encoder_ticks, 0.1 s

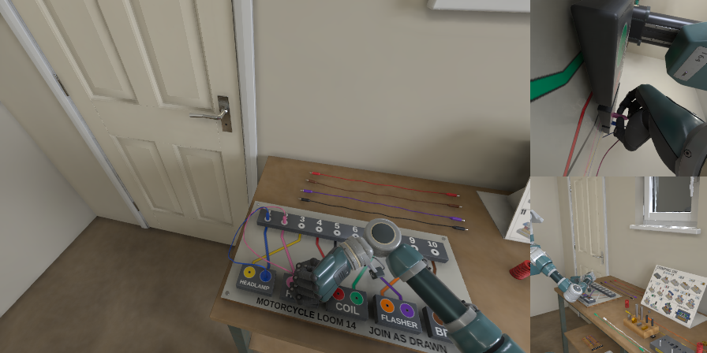R joints 30 39 -48 103 118 -84 -151, 356 16 896, 5 88 -47, -99 10 8, 0, tips 14 38 105, 18 57 109, 7 45 63, -10 43 56, -22 42 51. Torso joints 707. Base. Camera 131 17 1434, 70 18 -69, 24 -97 0
2395,2497,1507,3215,3392,1094,329,0,14,38,105,18,57,109,7,45,63,-10,43,56,-22,42,51,707,0,0,2048

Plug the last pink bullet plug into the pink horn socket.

2388,2504,1510,3231,3383,1100,328,1,23,64,84,25,29,84,7,45,63,-10,43,56,-22,42,50,707,0,0,2048
